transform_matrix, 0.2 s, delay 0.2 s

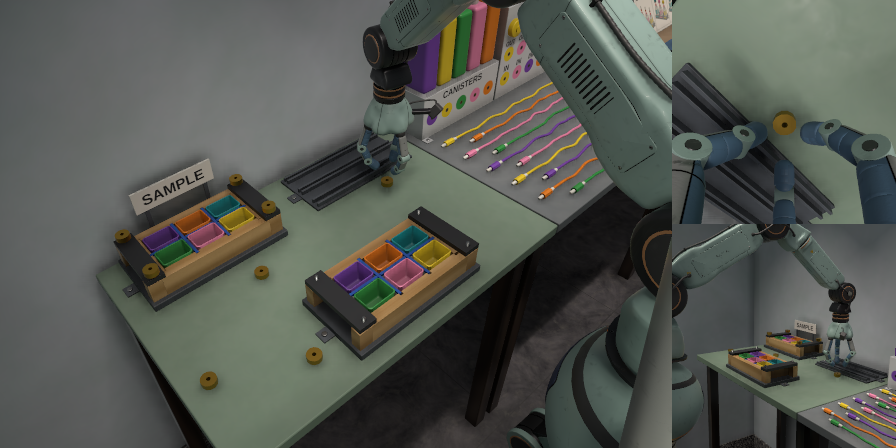R 551 -113 839, 0 0 -100, -34 94 0, 33, tips 0 -24 146, 21 12 147, -21 12 146. Base. Camera -93 534 1496, 59 -46 -67, -65 -76 -5
matrix: -0.939 -0.343 0.001 0.551 -0.343 0.939 -0.001 -0.113 0.000 -0.001 -1.000 0.839; gripper: 0.033; thumb: 0.000 -0.024 0.146; index: 0.021 0.012 0.147; middle: -0.021 0.012 0.146
base: 0.000 0.000 0.000

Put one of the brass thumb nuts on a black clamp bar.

matrix: -0.934 -0.358 0.003 0.551 -0.358 0.934 -0.002 -0.112 -0.002 -0.003 -1.000 0.830; gripper: 0.032; thumb: 0.000 -0.025 0.146
